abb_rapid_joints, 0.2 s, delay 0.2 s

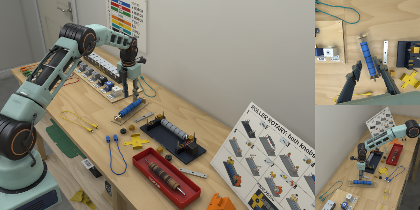R joints -24 58 4 60 -2 57 12, 634 299 99, 7 7 -100, 26 -96 -5, 44. Torso joints 435. Base. Camera -72 -739 888, 54 63 -56, 77 -64 2
MoveAbsJ [-23.6,58.0,4.1,60.2,-2.0,56.6,11.5], vmax, fine, tool0;
g_MoveTo 43.7;
Set_torso [435.4];
Set_base [0.0,0.0,0.0];

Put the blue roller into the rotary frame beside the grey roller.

MoveAbsJ [-23.5,59.2,4.2,61.6,-2.2,53.9,10.8], vmax, fine, tool0;
Set_base [-0.2,0.0,0.0];
